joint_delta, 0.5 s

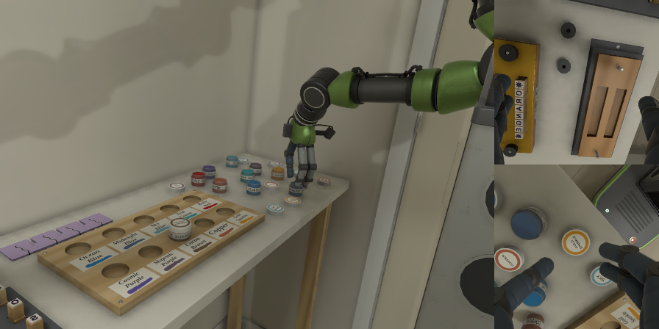R joints 8 -35 118 -25 -51 -137, 281 -281 75, -1 1 -100, -77 64 2, 47, tips 0 -33 145, 12 31 147, -12 31 147. L joints 47 43 33 -28 -110 -47, 409 640 118, -7 -8 -99, -100 -5 7, 126, tips 0 75 145, 12 -74 147, -12 -74 147. Torso joints 788. Base. Camera -63 523 378, 49 -81 -31, -84 -54 8

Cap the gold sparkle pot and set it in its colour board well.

R494513439475541537500t500500500i500500500m500500500 L500500499500500500500 B500500500
